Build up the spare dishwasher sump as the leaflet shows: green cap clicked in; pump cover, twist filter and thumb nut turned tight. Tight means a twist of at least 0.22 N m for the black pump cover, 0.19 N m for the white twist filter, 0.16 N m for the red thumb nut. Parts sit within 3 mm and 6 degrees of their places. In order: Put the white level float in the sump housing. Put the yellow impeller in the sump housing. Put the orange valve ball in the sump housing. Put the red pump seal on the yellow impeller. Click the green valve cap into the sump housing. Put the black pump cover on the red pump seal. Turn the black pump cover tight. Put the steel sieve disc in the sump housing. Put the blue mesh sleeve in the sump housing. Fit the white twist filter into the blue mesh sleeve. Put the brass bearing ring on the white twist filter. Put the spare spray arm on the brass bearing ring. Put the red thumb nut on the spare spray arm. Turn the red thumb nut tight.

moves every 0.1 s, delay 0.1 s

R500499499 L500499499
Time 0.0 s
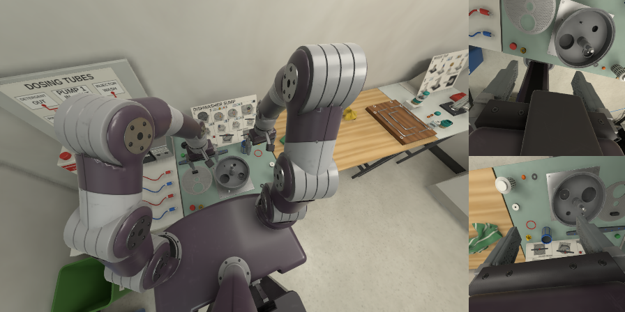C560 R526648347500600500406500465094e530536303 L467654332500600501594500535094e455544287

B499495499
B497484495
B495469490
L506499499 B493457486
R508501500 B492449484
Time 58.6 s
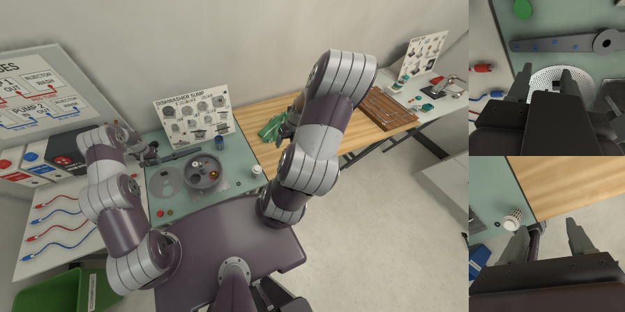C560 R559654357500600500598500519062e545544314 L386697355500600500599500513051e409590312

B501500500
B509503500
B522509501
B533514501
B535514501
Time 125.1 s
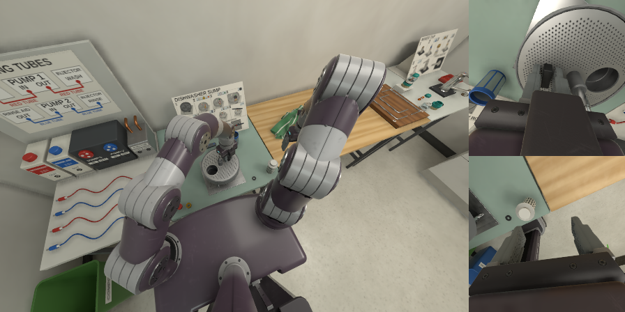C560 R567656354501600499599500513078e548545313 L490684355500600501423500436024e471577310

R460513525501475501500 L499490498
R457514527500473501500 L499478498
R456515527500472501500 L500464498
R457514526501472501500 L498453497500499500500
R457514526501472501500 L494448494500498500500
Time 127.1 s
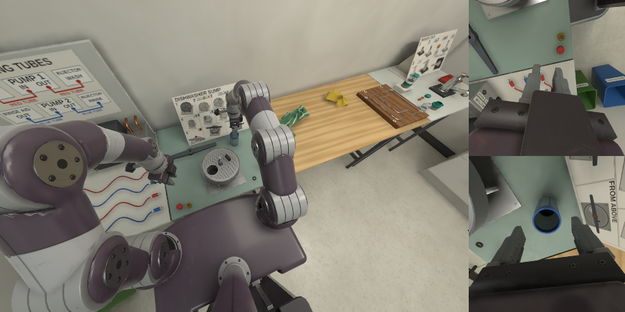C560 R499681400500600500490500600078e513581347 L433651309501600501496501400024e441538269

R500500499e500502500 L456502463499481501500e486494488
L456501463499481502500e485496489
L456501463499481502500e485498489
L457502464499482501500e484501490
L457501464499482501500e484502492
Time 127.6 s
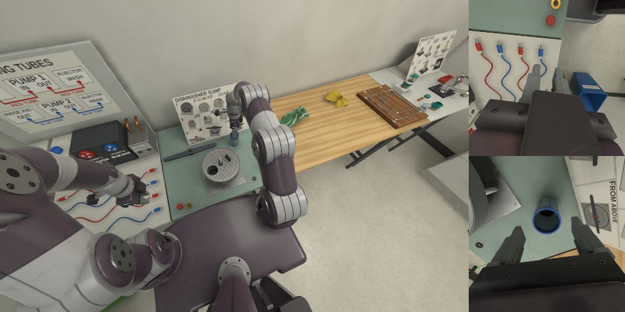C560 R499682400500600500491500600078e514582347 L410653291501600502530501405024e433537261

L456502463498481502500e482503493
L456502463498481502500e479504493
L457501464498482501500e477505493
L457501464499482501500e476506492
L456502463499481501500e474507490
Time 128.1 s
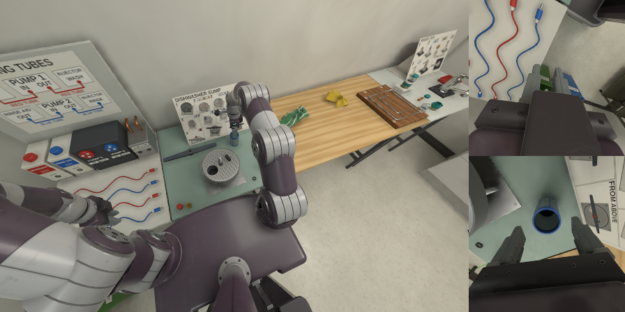C560 R499682400500600500491500600078e514582347 L388654273501600501560500420024e423538256

L456502463498482501500e474509489
L457501464498482501500e474509489
L461501467498483501500e476509489
L469501474499486501500e480508491
L480501482499491501500e487506494
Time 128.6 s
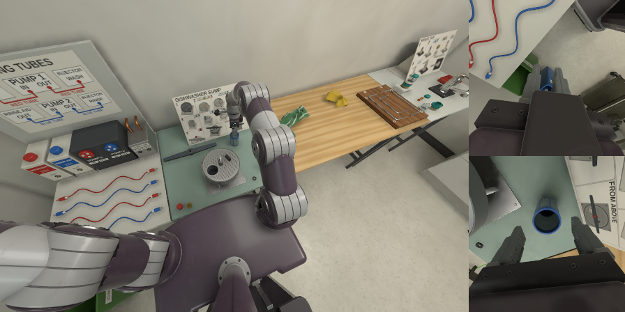C560 R499681400500600500491500600078e514581347 L366655255501600501582500443024e410543250

L490500490e493503497
L496499495499498501500e498501499
Le500500500
L501499499
hold
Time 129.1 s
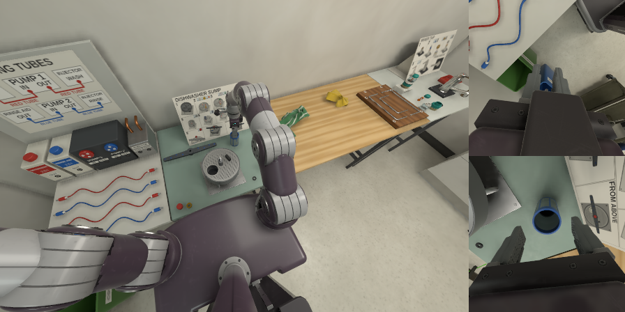C560 R499681400500600500491500600078e514582347 L362655252500600500585500448024e406544248

hold
hold
L503499500
hold
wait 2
R501505499 Le505504500
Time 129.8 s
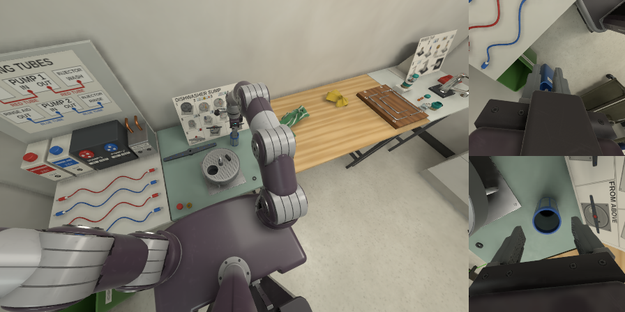C560 R499681400500600500491500600078e514581347 L362655252500600500585500448024e406544248

R501511499501500501500
R502516499
R502517499
R501518499
R500513500
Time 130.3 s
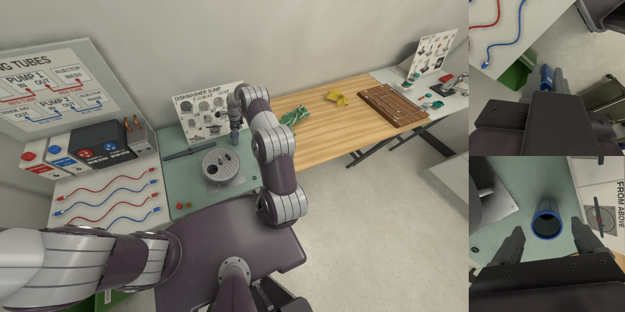C560 R499686400500600500491500600078e514584348 L362653252500600500585500448024e407543248

R501507499
hold
hold
hold
R500499499500500500460
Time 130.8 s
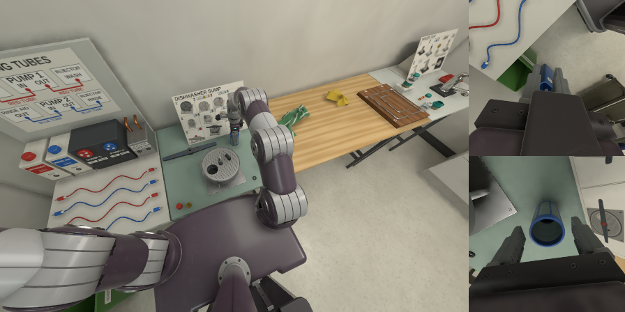C560 R499690400500600501491499600078e514587349 L362653252500600500585500448024e407543248

R500499500500500500460
R501499500500500501460
hold
R501500499500500500500
hold
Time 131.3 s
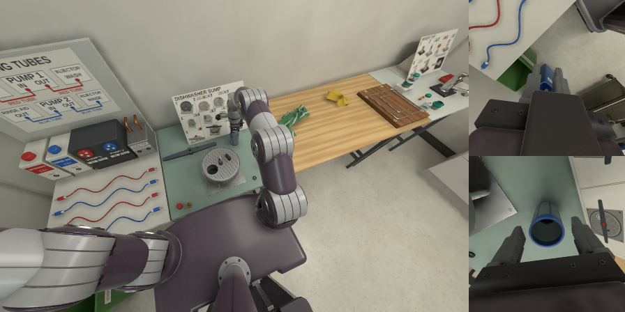C560 R499690400499600501491499600078e514587349 L362653252500600500585500448024e407543248

R501499499500500500460
R501499499500500500490
R501498499500500500490
R501493499500500500490
R501485499
R500472498
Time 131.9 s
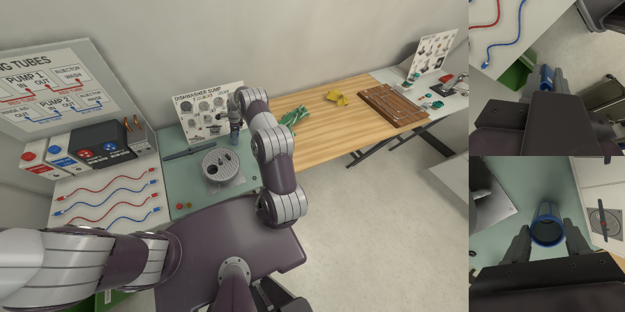C560 R499688400499600500491500600054e514586349 L362653252500600500585500448024e407543248

R498460495
R494453489
R489452483500499500500
R484454477
R480459471499499500500
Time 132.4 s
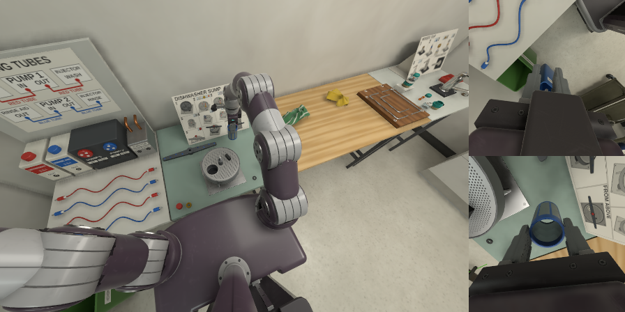C560 R496667395499600502490498599054e514571342 L362653252500600500585500448024e407543248

R477465465498499500500
R475470461498498500500
R473473460499498500500
R473474459
R474475458499499500500
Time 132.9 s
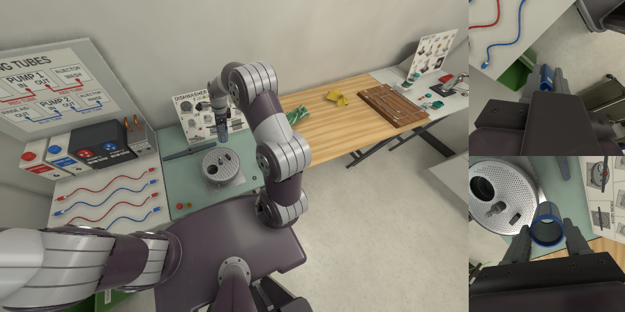C560 R482650376499600501487499599054e510555326 L362653252500600500585500448024e407543248

R476476457499498500500
R477477456499498500500
R480479454499498500500
R489486452
R497496451499498500500
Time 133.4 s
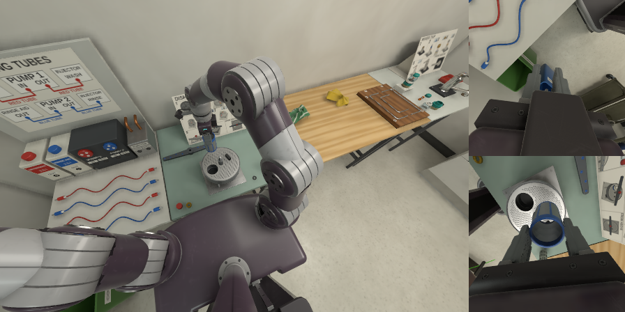C560 R470639354500600502484498599054e508545310 L362653252500600500585500448024e407543249

R503518461
R505537474 L502499500
R504546486499500501500
R502542495
R502532498
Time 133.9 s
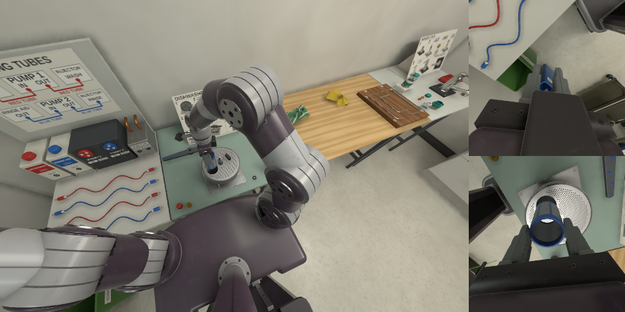C559 R470653339500600501483499598054e506545305 L362653252500600500585500448024e407543249

R501520499
R502509499
hold
hold
hold
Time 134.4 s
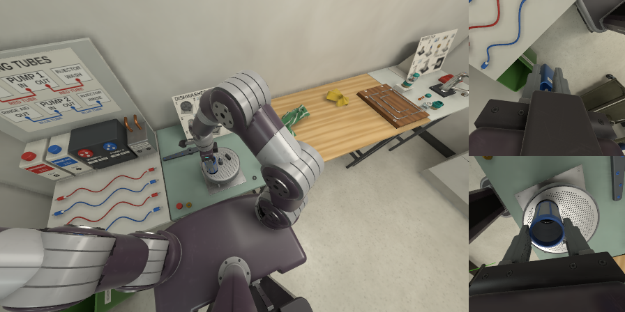C559 R470661339499600501483499598054e502550309 L362653252500600500585500448024e407543249

hold
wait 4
R501501500
R501503500
R501504499500500501500
R501505499
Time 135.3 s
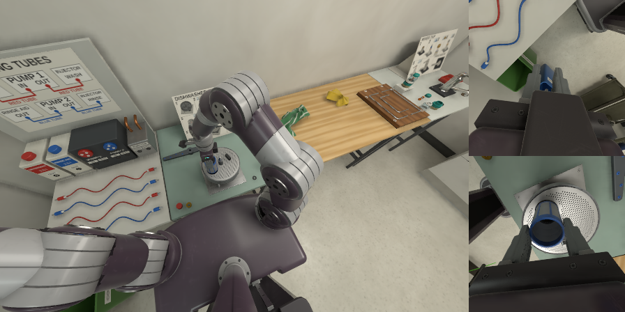C560 R470662339499600501483499598054e502550309 L362653252500600500585500448024e407543249

R502505500
R502505500
R501505500
R501505499
R501505499
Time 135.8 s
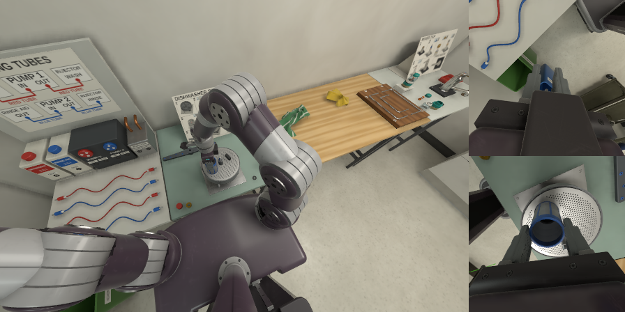C560 R470665339499600500483499598054e501552310 L362653252500600500585500448024e407543249

R501505500
R501505500
R501505500
R501505500
R501505500
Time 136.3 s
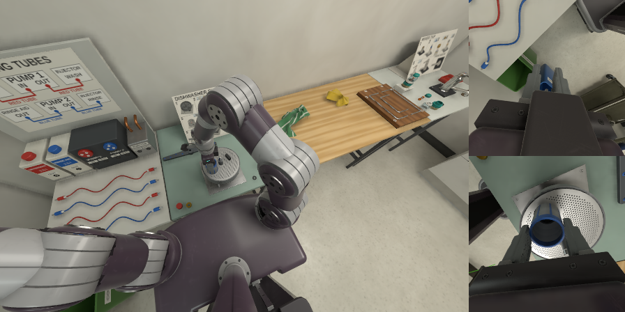C560 R470668339498600501483499598054e500554311 L362653252500600500585500448024e407543249

R502505499
R502505499
R501505499
R501505500
R501505500
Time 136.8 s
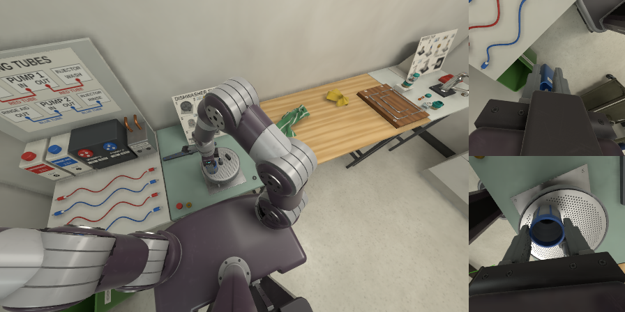C560 R470672339499600501483499598054e498556312 L362653252500600500585500448024e407543249

R501505500
R501505499
R501505499
R501505500
R502505500
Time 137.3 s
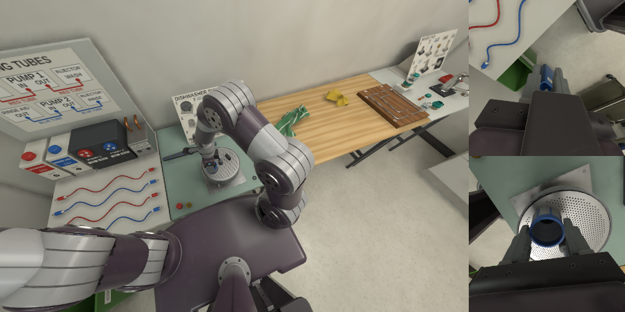C560 R470675339499600501483499598054e497558314 L362653252500600500585500448024e407543249

R501505500
R501505500
R501505500
R501505500
R501505500
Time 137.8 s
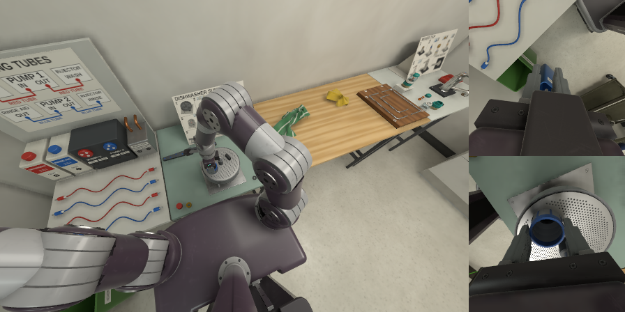C560 R470678339499600500483499598054e496560315 L362653252500600500585500448024e407543249

R501505500
R501505500
R501505500
R501505500
R501505500
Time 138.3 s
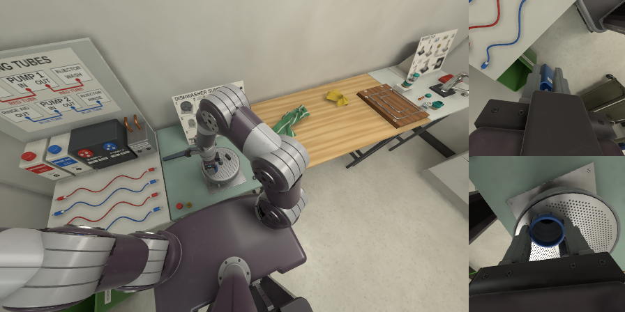C560 R470681339499600500483499598054e495562316 L362653252500600500585500448024e407543249

R501505500
R501504500
hold
hold
R501499500
hold
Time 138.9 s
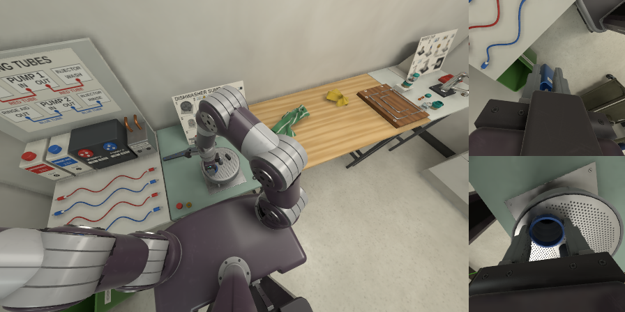C559 R470683339499600500483500598054e494563317 L362653253500600500585500448024e407543249

hold
hold
R501500500500500500510
hold
hold
hold
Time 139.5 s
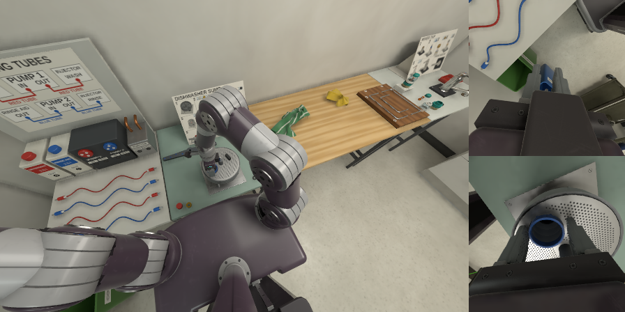C560 R470683339499600500483500598064e494564317 L362653252500600500585500448024e408543249

R502498499
R502494499
R501488499
R502476500
R504463502501500500494
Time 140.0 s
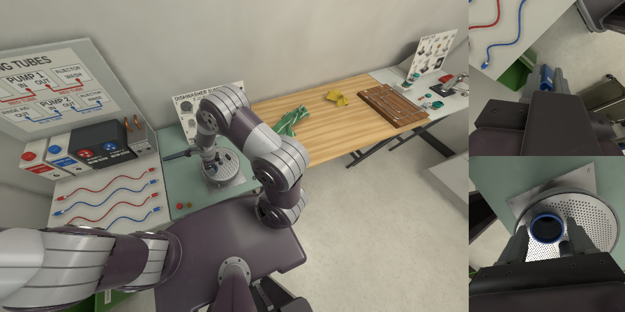C560 R470679339499600500483500598064e495562316 L362653252500600500585500448024e408543249

R511456506500499500500
R519456511
R531472518500498499500
R541491522500497499500
R549505519499497499500
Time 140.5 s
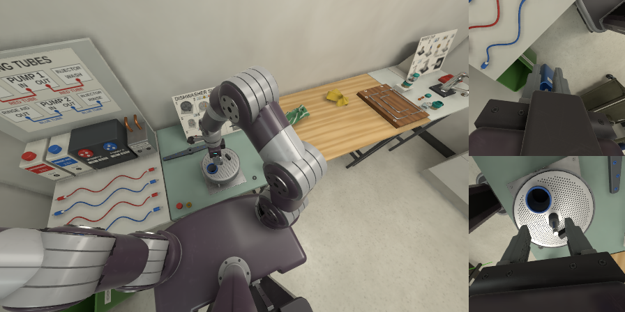C559 R480661345498600501480499598058e506549311 L362653253500600500585500448024e407543249

R552510514499497499500
R553511509500497499500
R554512505501497499500
R555512502501497499500
R554511500500497499500
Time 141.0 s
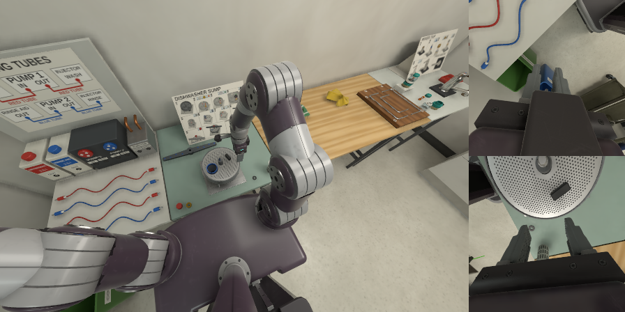C560 R506667351499600500475500597058e518550316 L362653252500600500585500448024e407543249

R554511499500497499500
R554512499500497499500
R554512498500497498500
R554511498501497498500
R550510498501497499500
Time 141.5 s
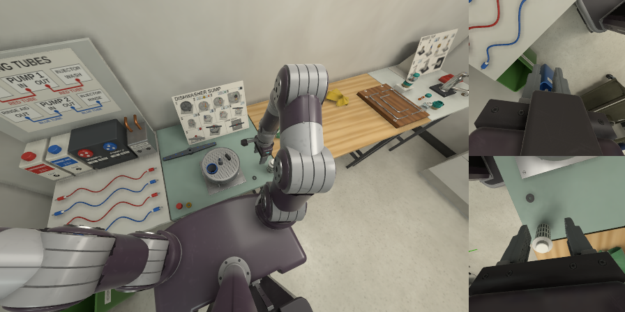C560 R534673350499600500469500595058e532552321 L362653252500600500585500448024e407543248

R546510497500498499500
R534507499
R522504499500499499500
R511502500
hold
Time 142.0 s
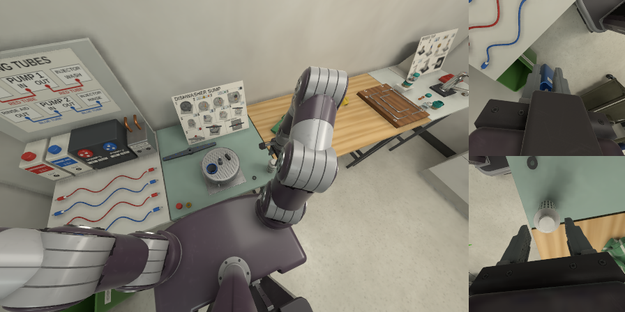C560 R551677350499600500466500594058e544556323 L362653252500600500585500448024e407543248

hold
R501499499
R501500499
R502504500
R502510500
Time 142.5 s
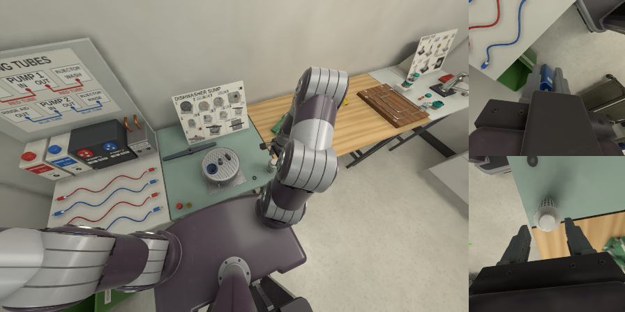C560 R552677350500600500466500594058e545556323 L362653252500600500585500448024e407543249

R502515500
R502518500
R501517500501500500500
R501513500
hold
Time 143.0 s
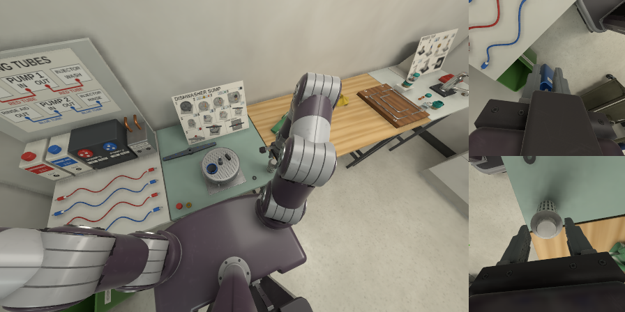C560 R553685350499600500466499594058e547562328 L362653252500600500585500448024e407543248

R500502499
hold
hold
R501499500500500500460
R501499500500500500460
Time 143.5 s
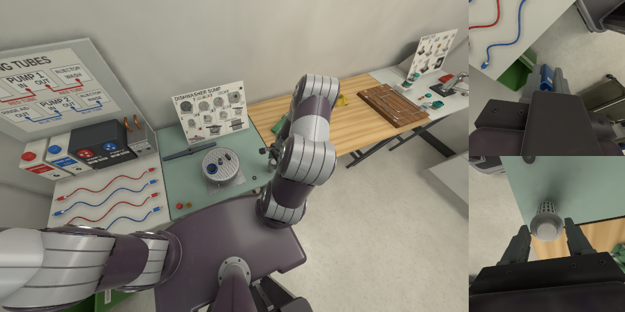C560 R553687350500600501466499594056e547563329 L362653252500600500585500448024e407543249

R501499500500500500460
hold
R500499499
R500494499
R500487499
R497475498500497500500
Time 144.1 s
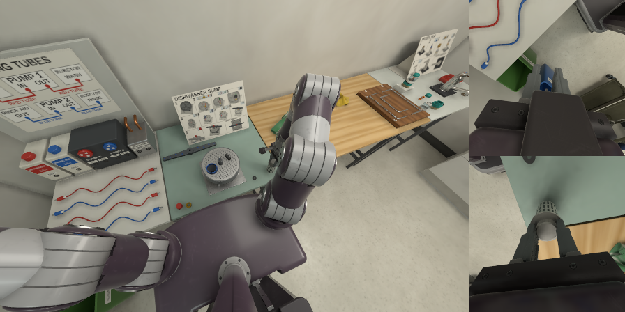C560 R553685350500600501466499594033e547562328 L362653252500600500585500448024e407543248

R493464496500494500500
R484458492500487500500
R475459488499479501500
R467466484499472501500
R461472481499467500500
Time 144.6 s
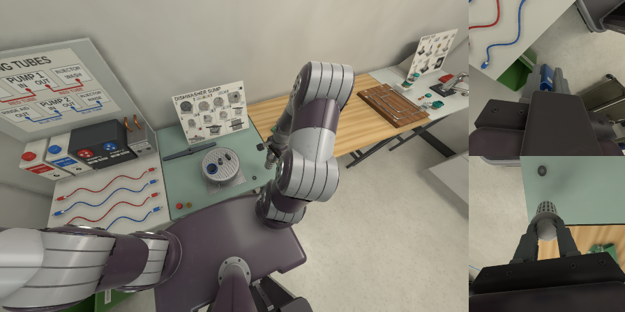C560 R545666347500600501445499584033e540549316 L362653252500600500585500448024e407543249

R458479480499464500500
R458484480499464501500e482486480 Le500501500
R458486479499464501500e484486485 Le500502500
R457486480499464501500e485487483
R458486481499464502500e488491482 Le500501500
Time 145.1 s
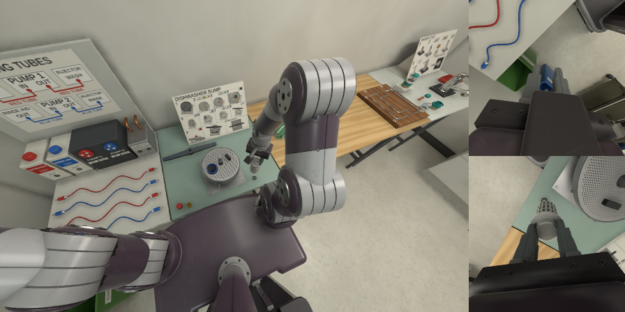C559 R522657336501600501406501534033e529540302 L362654252500600500585500448024e407544249

R458486481499464502500
R458486483499464501500
R458487485499463501500
R458488489498463501500
R459488494498464501500
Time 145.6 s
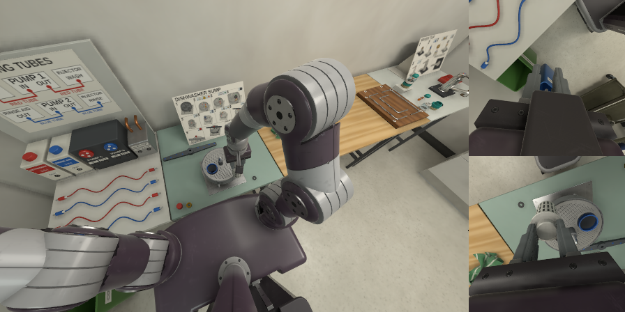C559 R500650328501600501405501469033e523537294 L362654253500600500585500448024e408545249

R461490500499464501500
R461491506499464502500
R462494516499464502500
R464498524500464501500
R469510526501468501500
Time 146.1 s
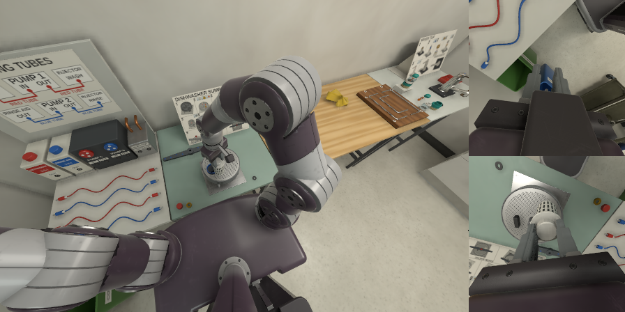C559 R479646331500600500443500418033e515538297 L362654253500600500585500448024e408545249

R476520523501475501500
R487521514501485501500
R496516505
R500508500
R501503499500500501500
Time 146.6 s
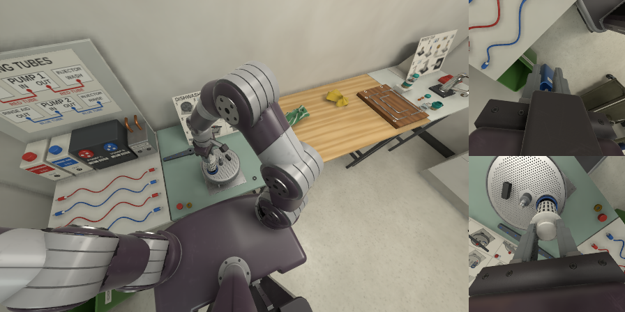C560 R471654339500600500471500404033e505545306 L362654252500600500585500448024e408545248

hold
hold
hold
R502500500
R502502500
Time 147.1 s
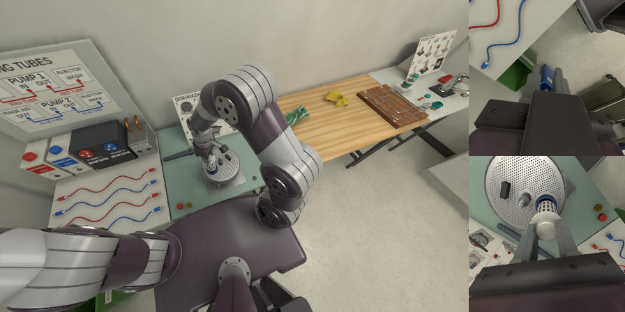C560 R470655339499600500471500404033e504546307 L362654252500600500585500448024e408545249

R502503500
R502503500
R501504500500500499500
R501505499
R501505499
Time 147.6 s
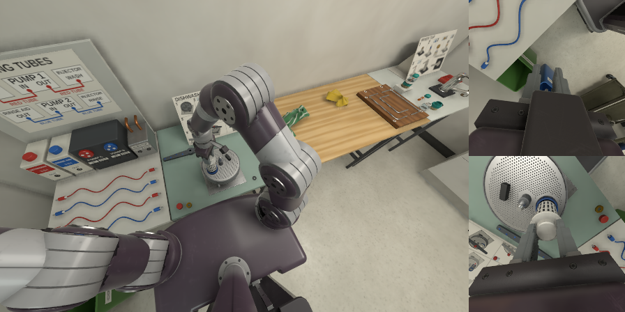C560 R470657339500600500471500404033e503547308 L362654252500600500585500448024e408545249

R502505500
R502505500
R502505500
R501505499
R501505499
